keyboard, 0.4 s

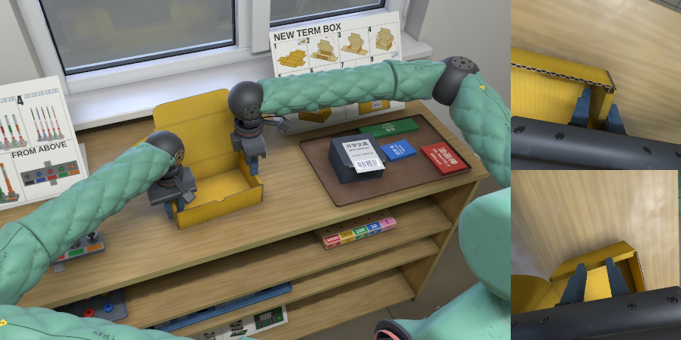R -3 818 815, 5 100 2, 29 1 -96, 30. L -192 875 707, 0 100 0, -91 0 -42, 18. Base. Camera 901, 1 72 70, 100 -1 0

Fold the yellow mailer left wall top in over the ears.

L> f1 x12
